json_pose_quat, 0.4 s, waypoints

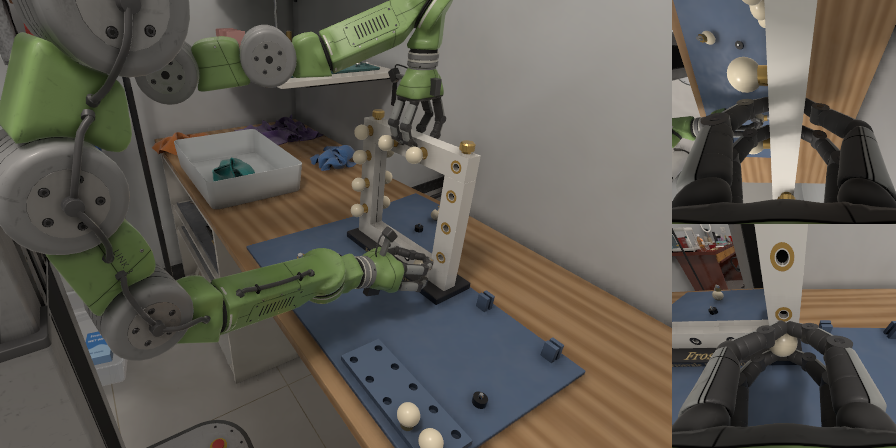R 566 -132 885, 96 4 -29, 5 -100 0, 0, tips 20 -3 142, 18 8 144, -18 10 145, -18 -13 146. L 638 5 1105, 3 0 -100, 100 4 3, 26, tips 18 23 144, 18 -20 144, -18 -20 144, -18 23 144. Base. Camera 40 -646 1391, 46 74 -50, 86 -52 2
{"right": {"position": [0.566, -0.132, 0.885], "rotation": [0.012, -0.801, -0.020, -0.598], "gripper": 0.000, "thumb": [0.020, -0.003, 0.142], "index": [0.018, 0.008, 0.144], "middle": [-0.018, 0.010, 0.145], "ring": [-0.018, -0.013, 0.146]}, "left": {"position": [0.638, 0.005, 1.105], "rotation": [0.009, 0.691, 0.722, 0.009], "gripper": 0.026, "thumb": [0.018, 0.023, 0.144], "index": [0.018, -0.020, 0.144], "middle": [-0.018, -0.020, 0.144], "ring": [-0.018, 0.023, 0.144]}, "base": [0.000, 0.000, 0.000]}

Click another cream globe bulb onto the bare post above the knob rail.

{"right": {"position": [0.580, -0.132, 0.884], "rotation": [-0.013, -0.802, 0.014, -0.597], "thumb": [0.018, 0.014, 0.131], "index": [0.018, -0.026, 0.121], "middle": [-0.018, -0.026, 0.120], "ring": [-0.018, 0.027, 0.119]}, "left": {"position": [0.637, 0.006, 1.090], "rotation": [-0.001, 0.692, 0.722, 0.003], "gripper": 0.012, "thumb": [0.018, -0.017, 0.122], "index": [0.018, 0.030, 0.108], "middle": [-0.018, 0.030, 0.108], "ring": [-0.018, -0.029, 0.108]}}
